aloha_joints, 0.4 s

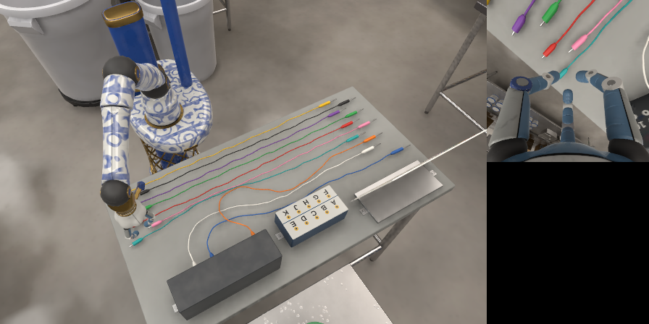R joints 26 36 -2 85 -2 62 -45, 503 -247 975, -9 -2 -100, 95 31 -9, 30, tips 0 -23 146, 20 12 146, -20 12 146. Torso joints 554. Base. Camera 1084 -131 2007, -51 24 -83, 47 88 -4
[0.454, 0.635, -0.037, 1.488, -0.042, 1.086, -0.784, 0.21, 0.000, -0.023, 0.146, 0.020, 0.012, 0.146, -0.020, 0.012, 0.146, 0.554, 0.000, 0.000, 0.000]

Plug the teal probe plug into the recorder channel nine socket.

[0.492, 0.715, -0.056, 1.422, -0.032, 1.090, -0.779, 0.21, 0.000, -0.023, 0.146, 0.020, 0.011, 0.146, -0.020, 0.012, 0.146, 0.554, 0.000, 0.000, 0.000]
